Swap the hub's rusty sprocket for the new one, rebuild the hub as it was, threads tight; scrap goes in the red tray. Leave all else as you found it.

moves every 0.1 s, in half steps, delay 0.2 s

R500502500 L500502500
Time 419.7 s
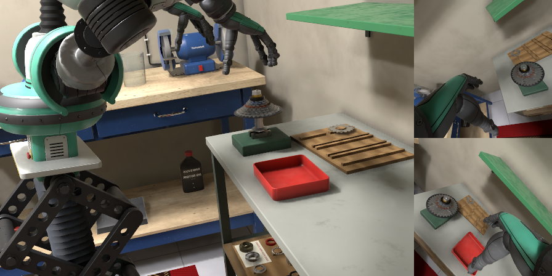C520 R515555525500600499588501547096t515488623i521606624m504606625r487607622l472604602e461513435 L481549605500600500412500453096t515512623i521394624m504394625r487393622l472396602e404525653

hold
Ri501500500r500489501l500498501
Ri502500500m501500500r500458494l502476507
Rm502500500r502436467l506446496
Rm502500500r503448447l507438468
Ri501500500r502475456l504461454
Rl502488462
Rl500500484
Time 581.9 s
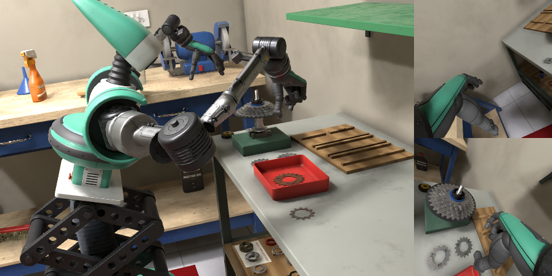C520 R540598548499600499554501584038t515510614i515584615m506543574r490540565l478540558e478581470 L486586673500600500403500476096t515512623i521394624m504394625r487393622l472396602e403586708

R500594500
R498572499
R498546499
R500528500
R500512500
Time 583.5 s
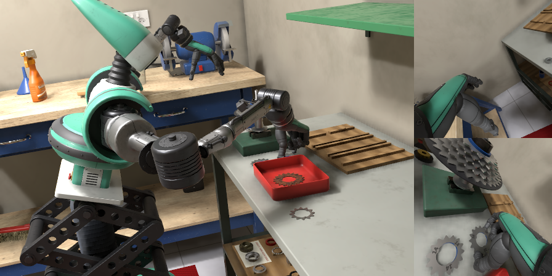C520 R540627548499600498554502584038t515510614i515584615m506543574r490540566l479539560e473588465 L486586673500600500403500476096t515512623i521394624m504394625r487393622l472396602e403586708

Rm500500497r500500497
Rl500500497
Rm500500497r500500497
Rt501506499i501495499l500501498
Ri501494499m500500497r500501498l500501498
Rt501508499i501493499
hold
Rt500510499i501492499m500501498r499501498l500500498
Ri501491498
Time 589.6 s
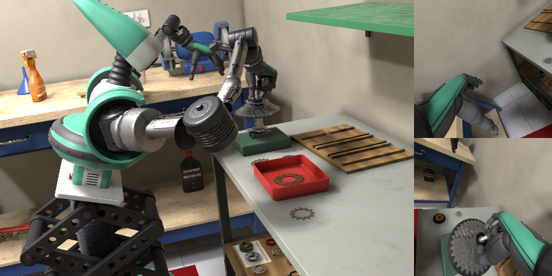C520 R524592579495600501552502585024t515523612i515580614m506545563r490543556l478542551e491577483 L486586673500600500403500476096t515512623i521394624m504394625r487393622l472396602e404586708

Rt500498503i500501503m500500501r500500501l500500501
R500498500t500493504i500504502m500499505r500498503l501498503
R500494500t500491503i500504502m500498507r501497504l501497503e498490499
R498490499i500504501m500500506r501497504l501498503
R498488499t500494501m500500505r500498503l501498503
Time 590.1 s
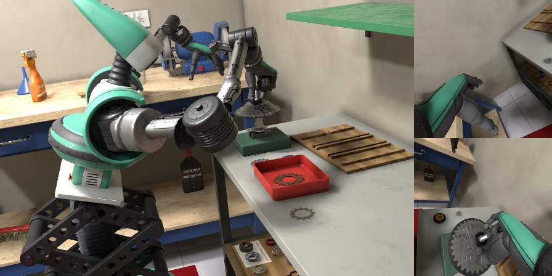C520 R524591578495600501552502585031t515517617i515583619m506544566r490542558l478540553e491577483 L486586673500600500403500476096t515512623i521394624m504394625r487393622l472396602e404586708

R500490500t500496500m500500504r500500502l500501504
Rt500496500r500500502l500501503
Ri500501500m500500502r500500502l500501503
Rr500500502
R498500499r500500502
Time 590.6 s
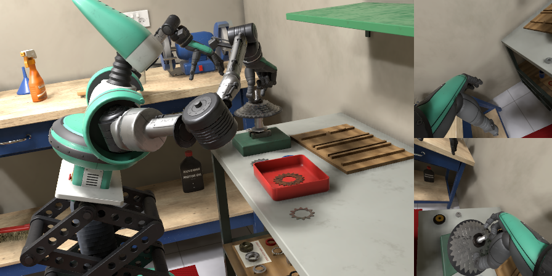C520 R524589578495600501552502585041t515508619i515586620m506543573r490539563l478539558e491575483 L486586673500600500403500476096t515512623i521394624m504394625r487393622l472396602e404587708

R498482499
R499462497t500502497i500497496r500501502
R504448486t501508489i501492488
R513448470t501510491i500492493
R529468443499500497500t500504499i500497500r500500499
R543496419500500496500t500499498i500500497r499500500e473508463
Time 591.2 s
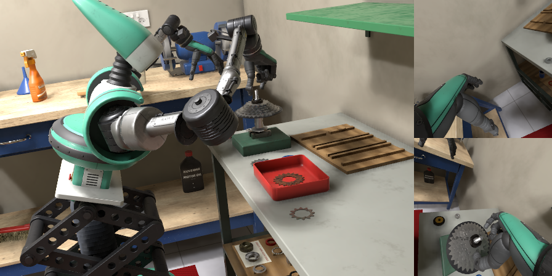C520 R524582577495600501552502585037t515511615i516582615m506543574r490540566l479539559e491573484 L486586673500600500403500476096t515512623i521394624m504394625r487393622l472396602e404587708

R551514407499500495500t500501496i500498495e466516455
R548524407499500495500r500500501e464518455
R543546419t500503497i500497498
R538566432499502497500t500503499i500497499r501500500
R526588453499502497500t501507499i501493498m500500498r500500497l500500498
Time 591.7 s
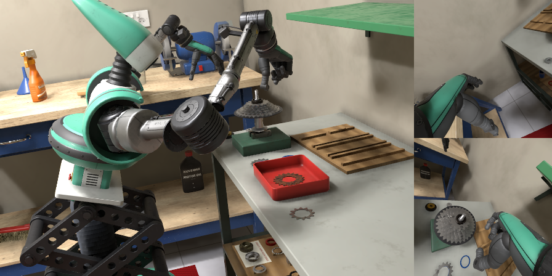C520 R534580558498600501552500585028t516517607i516577608m506543574r490540566l478539559e485575476 L486586673500600500403500476096t515512623i521394624m504394625r487393622l472396602e404587708

R515600474499500497500t500501500i500499500m500500501r500500499l501500500
R505608491i500501501m500500501r500500501l500500501
R501610498
R499606502
R500600500i500501500
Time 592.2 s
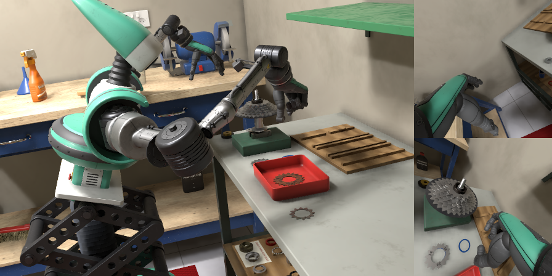C520 R540602547500600500552500585023t516520606i517573607m506543574r490540565l479539559e476584468 L486586673500600500403500476096t515512623i521394624m504394625r487393622l472396602e404586708

R498582499
R498560499
R500532500
hold
hold
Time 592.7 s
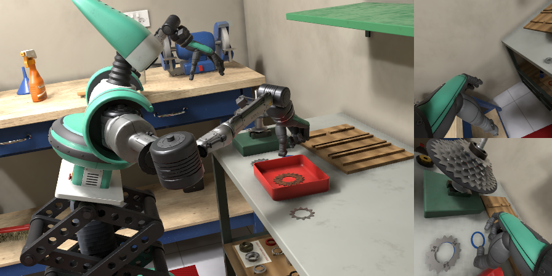C520 R540624547500600500552500585025t516519606i517575607m506543574r490540566l478539560e472588465 L486586673500600500403500476096t515512623i521394624m504394625r487393622l472396602e404586708

hold
R500510500
R499518502498502499500
R499520502
R500514500
R500510500
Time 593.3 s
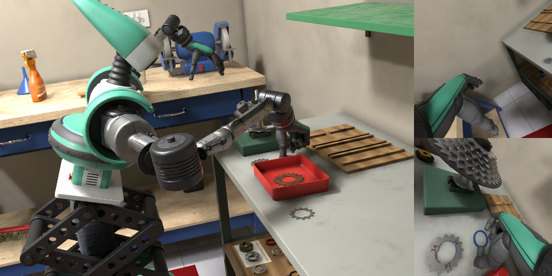C520 R540627547500600500553500585025t516519606i517575607m506543574r490540566l478539560e472589465 L486586673500600500403500476096t515512623i521394624m504394625r487393622l472396602e404586708

hold
hold
Rt501502500i500498500
Rt501504500i500495500
Rt501504500
Ri501496501
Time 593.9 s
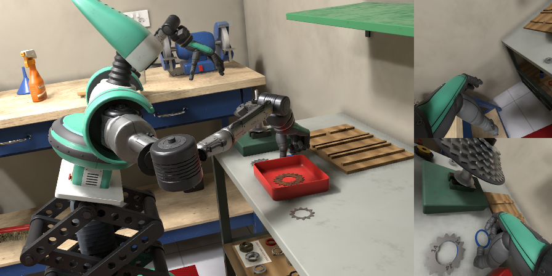C520 R540629547500600500553500585023t516520606i517574607m506543574r490540566l478539560e472589465 L486586673500600500403500476096t515512623i521394624m504394625r487393622l472396602e404586708

Rt500499500i500499500r500500499
Rt500501499i500497499m500500498r500500497l501500498
Rt500502499i500497499m500500497
R498498499t500504499i500496499m500500497r500500497l501500497e500490500
R498494499m500500497r500500497
R500490500m500500497l500500497
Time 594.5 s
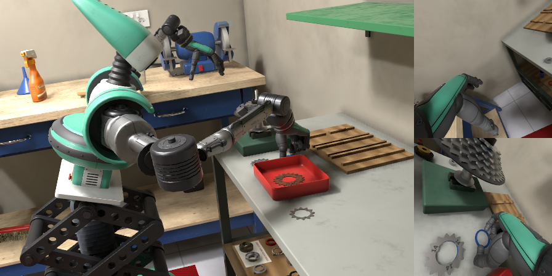C520 R540629547500600500553500585021t516521606i517571607m506543573r491540564l479539558e472589465 L486586673500600500403500476096t515512623i521394624m504394625r487393622l472396602e404586708

R500492500m500500497r499500497
Rm500500497r499500497l500500498
R500498500m500500497l500501498
hold
Rm500501498r500501499l500501498
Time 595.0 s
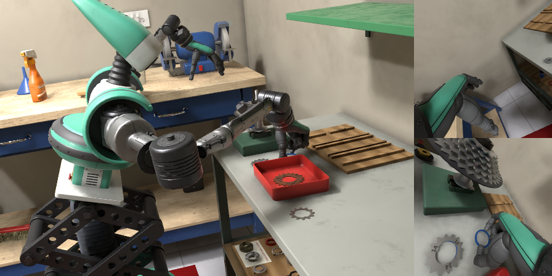C520 R540627547500600500553500585021t516521607i517572607m506543568r490540560l479539555e472588465 L486586673500600500403500476096t515512623i521394624m504394625r487393622l472396602e404586708

R500498500
R500482500
R500462500m500500499r500501499
R500436500501500503500
R500416500
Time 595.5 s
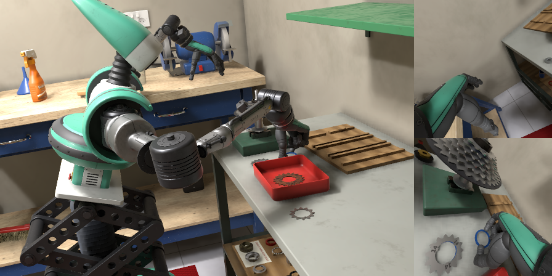C520 R540626547500600500553500585021t516521607i517572607m506544565r490541558l478541552e472588465 L486586673500600500403500476096t515512623i521394624m504394625r487393622l472396602e404586708

R500398500501500503500
R497390501501500503500
R496384502502500504500e528468524
R495386509502500504500e529462526
R486394527502500504500
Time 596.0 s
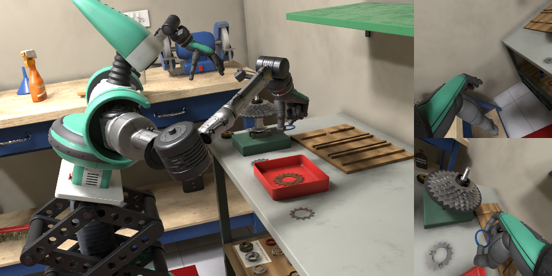C520 R540603547498600500553500585021t516521607i517572607m506544564r490541558l478541552e476584468 L486586673500600500403500476096t515512623i521394624m504394625r487393622l472396602e404586708

R473410549
R458436575501500503500
R448464592501500503500
R446486598502500504500
R450496592e526478539
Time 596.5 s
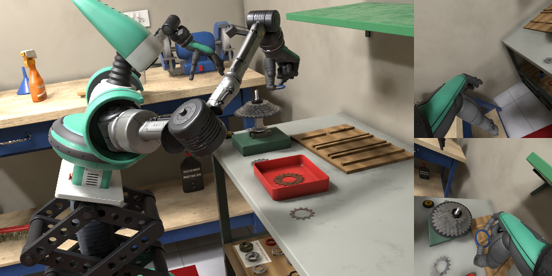C520 R535578557496600502553500585021t516521607i517572607m506544564r490541558l478541552e485575477 L486586673500600500403500476096t515512623i521394624m504394625r487393622l472396602e404586708

R460514572
R471532548502500501500
R486548524
R496558507
R501558498
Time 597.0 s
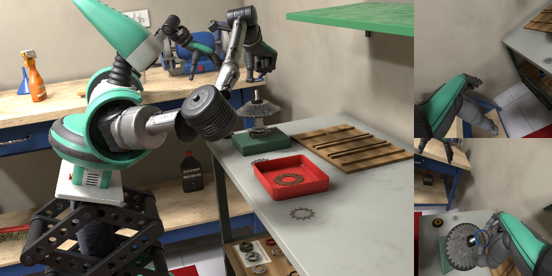C520 R524579577494600503553501585021t516521607i517572607m506544564r490541558l478541552e491572485 L486586673500600500403500476096t515512623i521394624m504394625r487393622l472396602e404587708

R501550498
R500530500
hold
R500502500
hold
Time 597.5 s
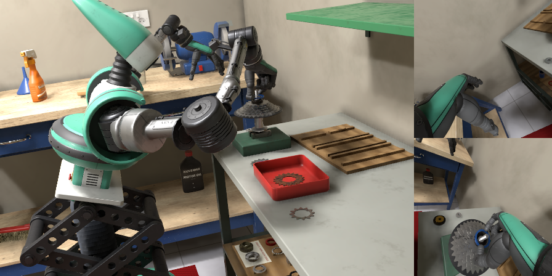C520 R524591578494600504553500585021t516521607i517572607m506544564r490541558l478541552e490577482 L486586673500600500403500476096t515512623i521394624m504394625r487393622l472396602e404587708

hold
R499506497
R499510497
R498510499
hold
R500508500
R500510500
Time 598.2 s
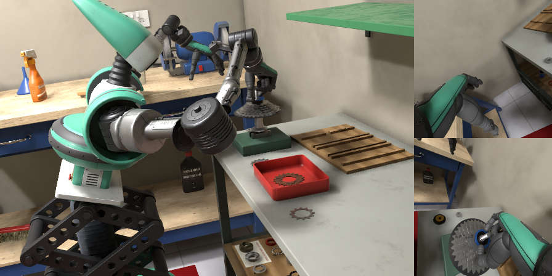C520 R524592578494600504553500585021t516521607i517572607m506544564r490541558l478541552e490577482 L486586673500600500403500476096t515512623i521394624m504394625r487393622l472396602e404587708

hold
hold
hold
R500506500
R500510500t500502499r500501500
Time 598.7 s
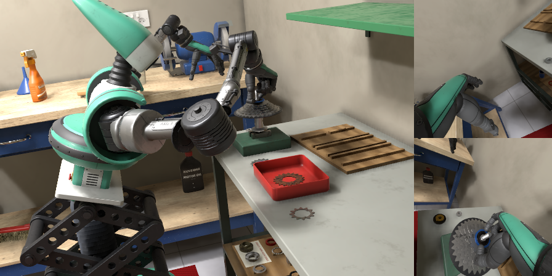C520 R524593578494600504553500585021t516522606i517572608m506544564r490541558l478541552e490578481 L486586673500600500403500476096t515512623i521394624m504394625r487393622l472396602e404587708

R498510499t500501500i500499500
Rt500499500i500501500r500499500
Rt500498500i500502500r500499500
Rt500497500i500502500
Ri500503500
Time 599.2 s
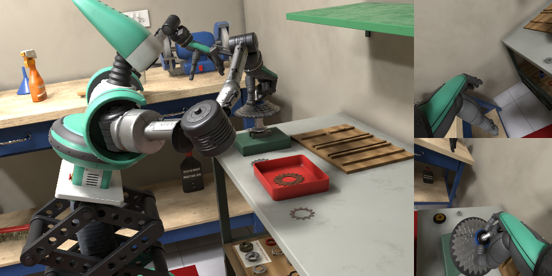C520 R524594578494600504553500585021t516522607i517572608m506544564r490542558l478541552e490578481 L486586673500600500403500476096t515512623i521394624m504394625r487393622l472396602e404587708

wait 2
R500500500
R500488500
R500472500e501482505
R498450499
R496434495t499497500i499503500m500500502r500500502l500500502
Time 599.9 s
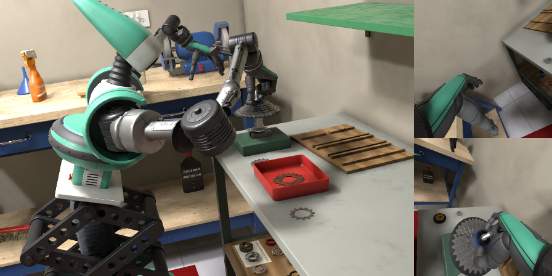C520 R524593578494600504553500585026t517519607i517575608m506544564r490541558l478541552e490578481 L486586673500600500403500476096t515512623i521394624m504394625r487393622l472396602e404587708

R494436475498500499500t498494504i498506504m500499506
R493450449497502498500m500499507r500499506l501499505
R492476419497502498500t499496504m500500506
R491500397496504495500i500501501m500500504r500500504l500500503
R491524390494504494500m500500503r500500502l500500502e432520427
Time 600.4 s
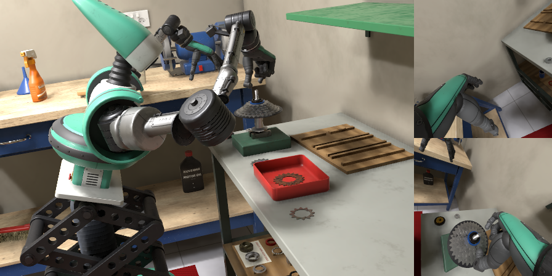C520 R523579573495600503554501584033t515514610i515581611m506543570r490541560l478540555e489573482 L486587673500600500403500476096t515512623i521394624m504394625r487393622l472396602e404586708

R490540394494504494500r500500502
R493562414
R496586437497502498500l500499501
R497606466497502501500
R499614486
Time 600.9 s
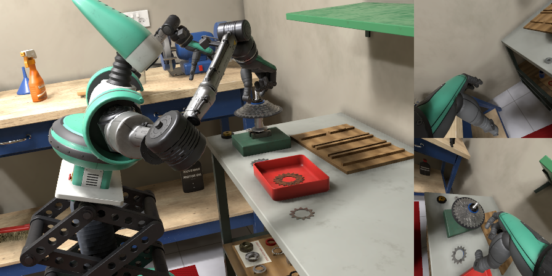C520 R521585548499600500556501583035t515512611i515582612m506543574r490540565l479540559e471579465 L486586673500600500403500476096t515512623i521394624m504394625r487393622l472396602e404587708

R499616497
R500610500
R500592500
R500572500
R500548500
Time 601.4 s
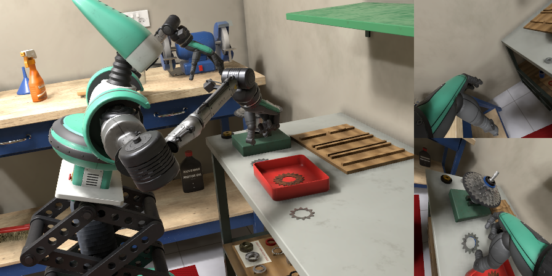C520 R520613543499600498557502582035t515512611i515582612m506543574r490540566l478539559e459585458 L486586673500600500403500476096t515512623i521394624m504394625r487393622l472396602e404587708

R500528500
R500512500
hold
hold
R500512500
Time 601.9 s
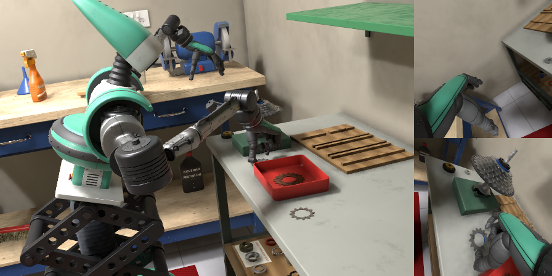C520 R520624543499600499557502582035t515512611i515582612m506543574r490540566l478539559e457586457 L486586673500600500403500476096t515512623i521394624m504394625r487393622l472396602e404587708

R499520502501500498500
R499522502
R500516500
hold
hold
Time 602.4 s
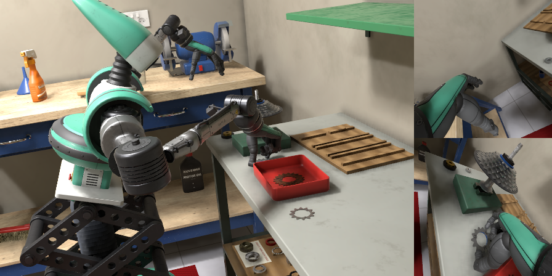C520 R520627543499600499557501582035t515512611i515582612m506543574r490540566l478539559e456586457 L486586673500600500403500476096t515512623i521394624m504394625r487393622l472396602e404587708

Rt501503496i501497496
Rt501505495i501495496
Rt501503497i501497498
Rt500502502i500497502m500500499
Rt499503502i500494501m500500497r500500498l501501498
Rt499502502i500495501r500500497
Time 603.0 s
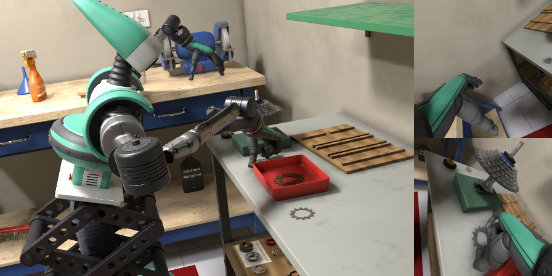C520 R520628543499600499557501582032t516515608i516580609m506543574r490540566l478539559e456586457 L486586673500600500403500476096t515512623i521394624m504394625r487393622l472396602e404587708

Rt500505498i501495497m500500497l501500497
Ri501495497m500500497r500500497l500500498
Rt500506498i501494497m500500497r500500497l500500498
Rm500500497l500501498
hold
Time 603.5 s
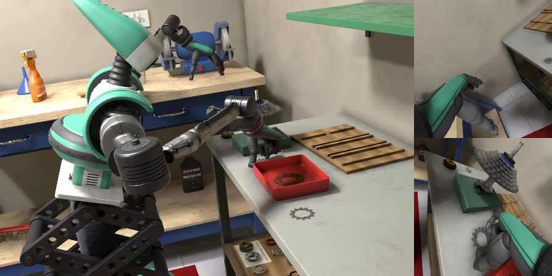C520 R520628543499600499557501582032t516514609i516579609m506543570r490540563l479539556e456586457 L486586673500600500403500476096t515512623i521394624m504394625r487393622l472396602e404587708

Rt500508499i501492498m500500497r500501498l500501498
hold
R500500500t500509499i501491498m500500497r500501497l500501498
R500498500
R500498500
R500496500m500501499r499501498l500501498
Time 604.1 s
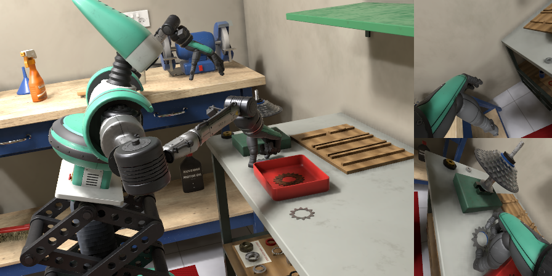C520 R520628543499600499557501582032t515514609i516579609m506543565r490541558l478541553e456586457 L486586673500600500403500476096t515512623i521394624m504394625r487393622l472396602e404587708

hold
R500498500
hold
hold
hold
R497484501
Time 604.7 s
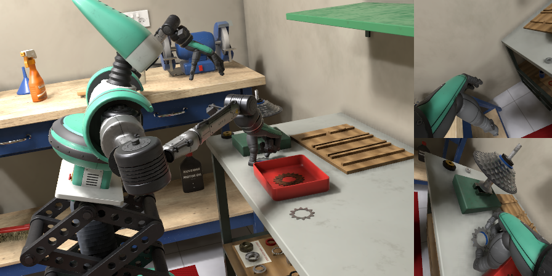C520 R520627543499600499557501582032t515514609i516579609m506544563r490542556l478542551e456586457 L486586673500600500403500476096t515512623i521394624m504394625r487393622l472396602e404587708

R497462501
R500436500500498500500
R500416500
R500400500
R500390500501498503500
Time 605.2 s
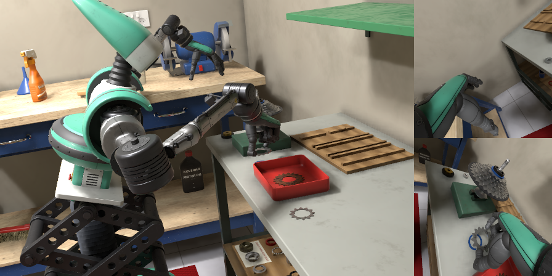C520 R520617543500600499556501583032t515514609i516579609m506544563r490542556l478542551e457586458 L486586673500600500403500476096t515512623i521394624m504394625r487393622l472396602e404587708

R499386502e546476520
R498386511501496503500e552470526
R501394533e565464539
R503412558501498503500
R507440586501498503500
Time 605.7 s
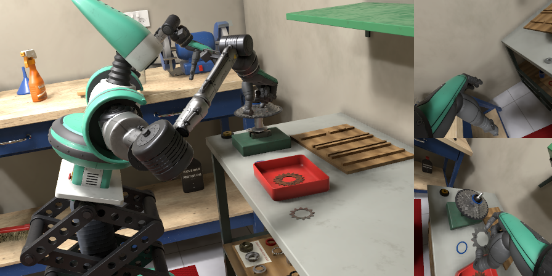C520 R520588545498600500555501584032t515514609i516579609m506544563r490542556l478542551e467581462 L485586673500600500403500476096t515512623i521394624m504394625r487393622l472396602e404586708

R509466603
R509484610500498500500
R508496605e556474570
R506514585503498499500e535480551
R504530556e519496527
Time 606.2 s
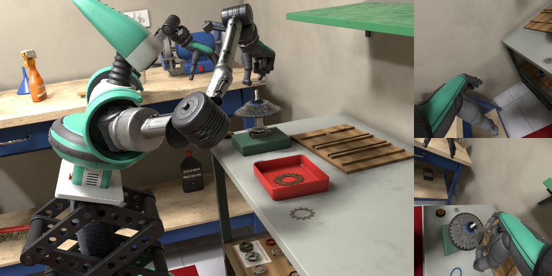C520 R523576568497600499553502585032t515514609i516579609m506544563r490542556l478542551e486573478 L486586673500600500403500476096t515512623i521394624m504394625r487393622l472396602e404586708

R503546527
R500558507
R501558498
R501550498
R500530500
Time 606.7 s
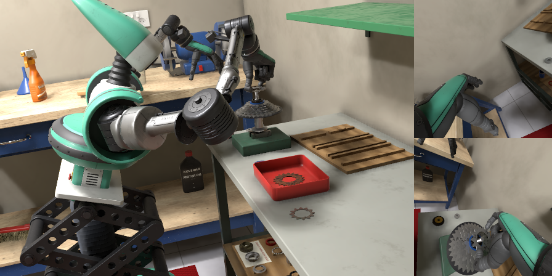C520 R523586578497600500553502585032t515514609i516579609m506544563r490542556l478542551e491573485 L486586673500600500403500476096t515512623i521394624m504394625r487393622l472396602e404586708

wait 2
R498502499
hold
R500504500501500503500
R500506500502498504500
R498506499
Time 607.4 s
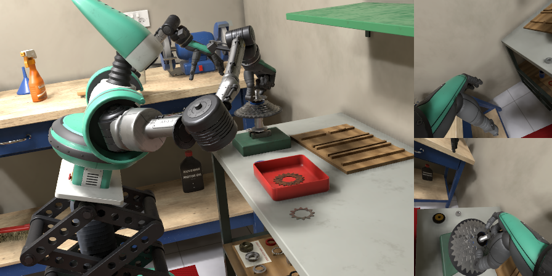C520 R523591578497600501553501585032t515514609i516579609m506544563r490542556l478542551e490576483 L486586673500600500403500476096t515512623i521394624m504394625r487393622l472396602e404586708

R499506497
R498508499
R500510500
hold
hold
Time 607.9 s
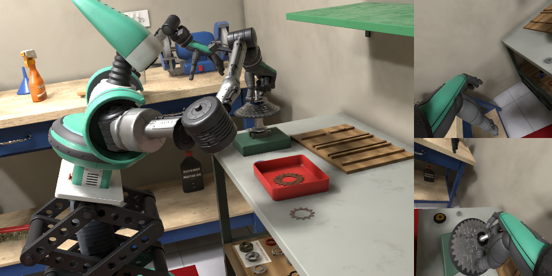C520 R524592578495600502552501585032t515514609i516579609m506544563r490542556l478542551e490577482 L486586673500600500403500476096t515512623i521394624m504394625r487393622l472396602e404586708

hold
R500502500
R499498502
hold
R502502501
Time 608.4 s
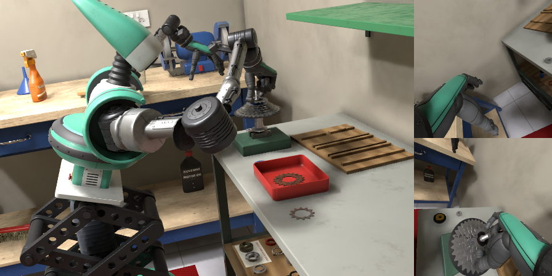C520 R524592578495600502552501585032t515514609i516579609m506544563r490542556l478542551e490577482 L486586673500600500403500476096t515512623i521394624m504394625r487393622l472396602e404586708

R500504500
hold
hold
R498502499
Rt499510497m500501499r500501500
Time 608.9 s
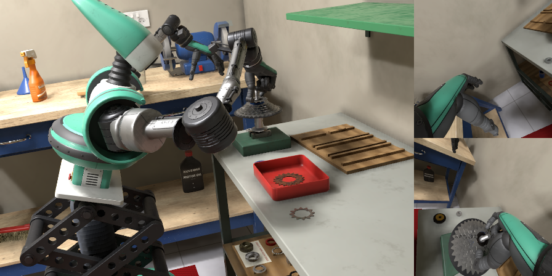C520 R524592578495600502552501585032t516514609i516579609m506544563r490542556l478542551e490577483 L486586673500600500403500476096t515512623i521394624m504394625r487393622l472396602e404586708

R499504497
R500506500
R500506500
R500506500
hold
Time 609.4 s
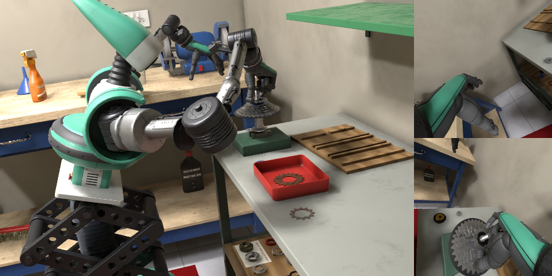C520 R524592578495600502552501585033t515514609i516579609m506546562r490543556l478542551e490577482 L485586673500600500403500476096t515512623i521394624m504394625r487393622l472396602e404586708

hold
R500500500
R498496499
R498492499
R498490499
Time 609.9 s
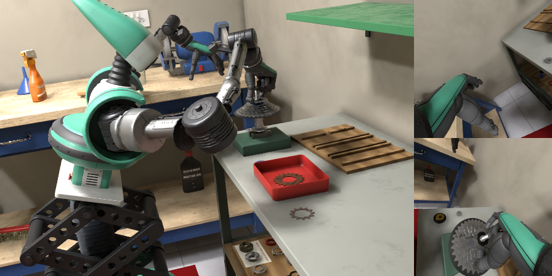C520 R524592578495600502552501585033t515514609i516579609m506546562r490543556l478542551e490577482 L486586673500600500403500476096t515512623i521394624m504394625r487393622l472396602e404586708

hold
hold
R500500500
hold
hold
R500506500501504503500t501509498
